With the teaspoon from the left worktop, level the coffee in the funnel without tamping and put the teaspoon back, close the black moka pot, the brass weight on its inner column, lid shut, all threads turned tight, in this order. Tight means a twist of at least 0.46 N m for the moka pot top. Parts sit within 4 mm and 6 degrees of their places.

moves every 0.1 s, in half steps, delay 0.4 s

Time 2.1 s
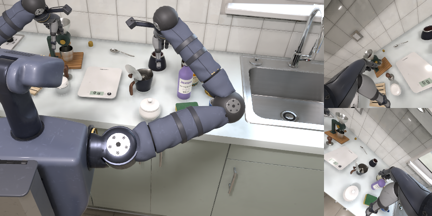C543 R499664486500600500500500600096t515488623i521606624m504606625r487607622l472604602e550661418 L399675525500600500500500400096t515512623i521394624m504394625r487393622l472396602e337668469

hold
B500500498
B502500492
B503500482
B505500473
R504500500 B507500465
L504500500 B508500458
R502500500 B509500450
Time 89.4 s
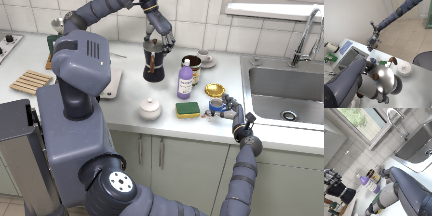C543 R555705469422509562563500578096t515487623i521606624m504607625r488607621l472603603e546715347 L494677521488599501417489555080t514504625i521406626m504411627r488411621l473411609e413666537

L508528576502484502500
L516530577500484500500
L518532579500486500500
L518532579500486500500
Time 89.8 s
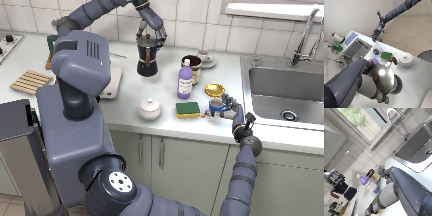C543 R555706469422509562563500578096t515487623i521606624m504607625r488607621l472603603e546715347 L489682536486599499411488544081t514504625i521406626m504411627r488411621l473411609e409670537

L518532577502486500500
L520532576502484500500
L520532576502484500500
L517530569502486500500
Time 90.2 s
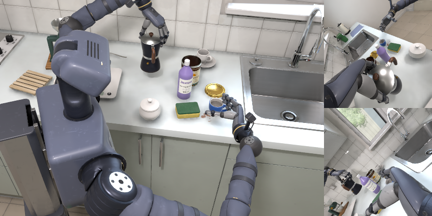C543 R555706469422509562563500578096t515487623i521606624m504607625r488607621l472603603e546715347 L493690554486599497407488534081t514504625i521406626m504410627r488411621l473411609e411670537

L514528559500488500500e530490503
L511524545500492498500e524488502
L509520533502494498500
L506518519502496500500
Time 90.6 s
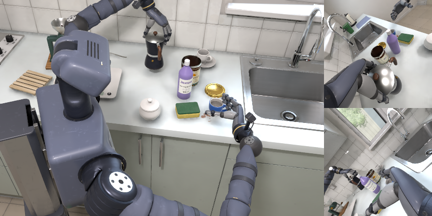C543 R555706469422509562563500578096t515487623i521606624m504607625r488607621l472603603e546715347 L496698570486599496403487523081t514504625i521406626m504410627r488411621l473411609e418669538

L503516508
L500512500
L500508498
L500504498
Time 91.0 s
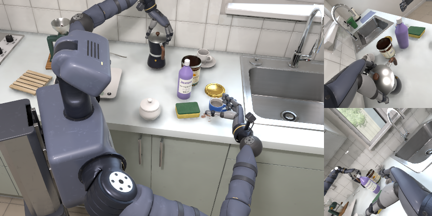C543 R555706469422509562563500578096t515487623i521606624m504607625r488607621l472603603e546715347 L498704578487599496402488518081t514504625i521406626m504410627r488411621l473411609e422667539

L500500498
hold
L500500498
hold
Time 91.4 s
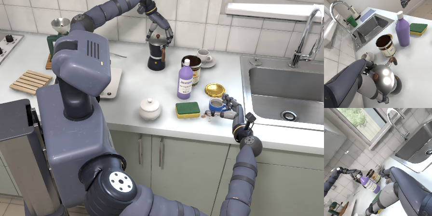C543 R555706469422509562563500578096t515487623i521606624m504607625r488607621l472603603e546715347 L499707579487599496402488518080t514504625i521406626m504411627r488411621l473411609e422668539

hold
L500504498t500486502i500508501m501506500l500499500
Lt501500500i500500501m500501500l500499500
Lt500501500i500498500m500498500r500498500
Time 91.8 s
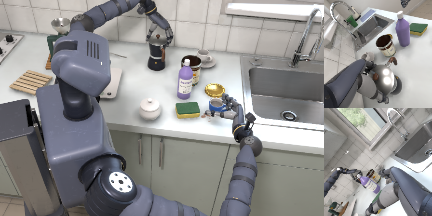C543 R555706469422509562563500578096t515487623i521606624m504607625r488607621l472603603e546715347 L499707579487599496402488518080t514504625i521406626m504411626r488411621l473411609e422668539

L500502498t500501500i500498500m500497500r500497500l500498499
Lt500501500i500498500m500496500r500495500l500496499
Lt501501500i500496500m500488500r500488500l499489496
Lt502502499i500493498m500486499r500485500l499486494
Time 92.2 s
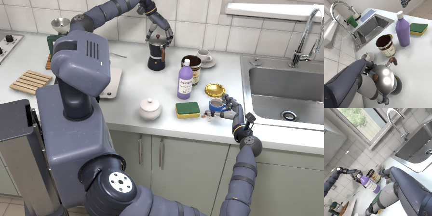C543 R555705469422509562563500578096t515487623i521606624m504607625r488607621l472603603e546715347 L499707579487599496402488518086t514507624i521404626m504410627r488411621l473411609e422668539

Li500494499
Lt502502500i500495499l500495497
Lt501502500
Lt500501500l499498499
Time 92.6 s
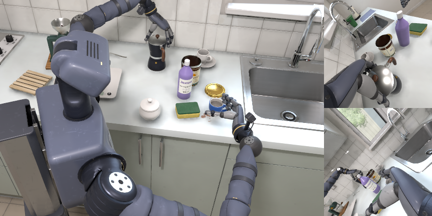C543 R555705469422509562563500578096t515487623i521606624m504607625r488607621l472603603e546715347 L499707578487599496402488518096t514510623i521399626m504398627r488398622l472401605e422668539

hold
hold
hold
hold
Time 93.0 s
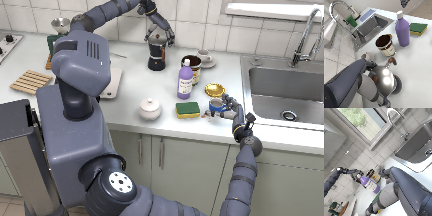C543 R555705469422509562563500578096t515487623i521606624m504607625r488607621l472603603e546715347 L499707578487599496402488518096t515513623i521395624m504394626r488394621l473398604e422668539

hold
hold
hold
L498500500
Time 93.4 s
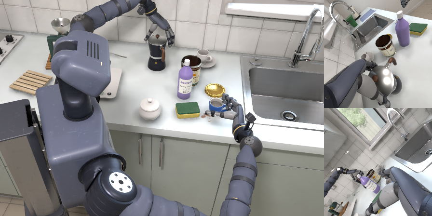C543 R555705469422509562563500578096t515487623i521606624m504607625r488607621l472603603e546715347 L499707578487599496402488518096t515512623i521395624m504394626r488394621l472396602e422668539

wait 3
L498498500
hold
L498494500
L500488498
L500476498
L500458500
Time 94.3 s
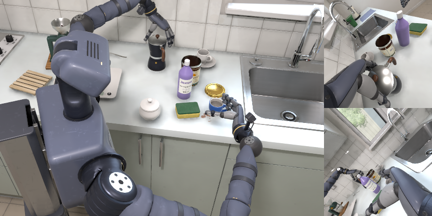C543 R555706469422509562563500578096t515487623i521606624m504607625r488607621l472603603e546715347 L498707579487599496402488518096t515512623i521395624m504394626r488394621l472396602e422668539

L498442496500498498500
L495432486502494498500
L487430467504486496500
L478438444503476492500
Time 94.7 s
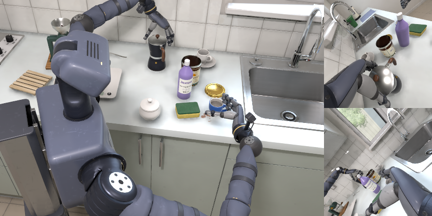C543 R555705469422509562563500578096t515487623i521606624m504607625r488607621l472603603e546715347 L498704578487599496402488518096t515512623i521395624m504394626r488394621l472396602e422667539

L470452425505468489500
L465464413505464487500
L470476421505468489500
L480486442503478492500
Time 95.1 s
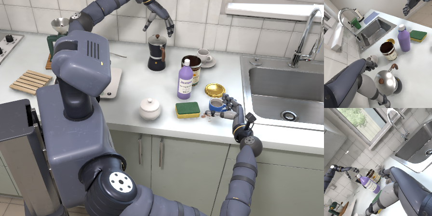C543 R555706469422509562563500578096t515487623i521606624m504607625r488607621l472603603e546715347 L496690574490599497401490510096t515512623i521395624m504394626r488394621l472396602e415667538

L491492467502488496500
hold
L500500498
hold
